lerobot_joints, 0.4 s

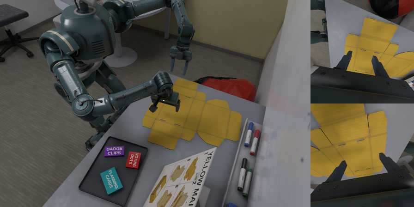R joints 73 30 -62 82 88 -93 -50, 526 -108 840, -4 34 -94, -99 -13 0, 98. L joints 110 40 -111 99 112 -68 -30, 480 128 868, 3 -25 -97, 99 12 0, 60. Torso joints 259. Base. Camera 773 -712 1531, -31 62 -72, 88 47 3
{"right_j1.pos": 72.8, "right_j2.pos": 30.5, "right_j3.pos": -62.4, "right_j4.pos": 81.8, "right_j5.pos": 87.5, "right_j6.pos": -93.0, "right_j7.pos": -49.7, "right_grip.pos": 89, "left_j1.pos": 110.1, "left_j2.pos": 39.9, "left_j3.pos": -110.6, "left_j4.pos": 98.9, "left_j5.pos": 111.6, "left_j6.pos": -67.5, "left_j7.pos": -30.4, "left_grip.pos": 54, "t1.pos": 258.6, "forward.pos": 0.0, "left.pos": 0.0, "turn_left.pos": 0.0}

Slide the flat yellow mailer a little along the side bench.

{"right_j1.pos": 69.4, "right_j2.pos": 22.2, "right_j3.pos": -65.5, "right_j4.pos": 76.7, "right_j5.pos": 85.5, "right_j6.pos": -84.8, "right_j7.pos": -48.4, "right_grip.pos": 91, "left_j1.pos": 110.2, "left_j2.pos": 39.8, "left_j3.pos": -110.6, "left_j4.pos": 98.8, "left_j5.pos": 111.7, "left_j6.pos": -67.6, "left_j7.pos": -30.4, "left_grip.pos": 54, "t1.pos": 257.8, "forward.pos": -0.1, "left.pos": -0.1, "turn_left.pos": 0.0}
